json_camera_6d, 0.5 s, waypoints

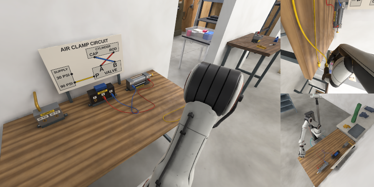R 399 24 952, 62 9 78, -67 -46 59, 0, tips 24 50 155, 26 80 157, 9 62 91, -14 59 81, -31 59 74. Base. Camera 1559, 0 -78 -63
{"arm": {"position": [0.399, 0.024, 0.952], "rotation": [-0.408, 0.885, 0.224, -0.669, -0.457, 0.587], "gripper": 0.000, "thumb": [0.024, 0.050, 0.155], "index": [0.026, 0.080, 0.157], "middle": [0.009, 0.062, 0.091], "ring": [-0.014, 0.059, 0.081], "little": [-0.031, 0.059, 0.074]}, "base": [0.000, 0.000, 0.000]}

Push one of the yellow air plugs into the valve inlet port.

{"arm": {"position": [0.276, 0.022, 0.930], "rotation": [-0.267, 0.954, 0.133, -0.822, -0.298, 0.485], "gripper": 0.001, "thumb": [0.025, 0.057, 0.152], "index": [0.027, 0.072, 0.153], "middle": [0.009, 0.064, 0.089], "ring": [-0.015, 0.061, 0.079], "little": [-0.030, 0.059, 0.074]}, "base": [0.000, 0.000, 0.000]}
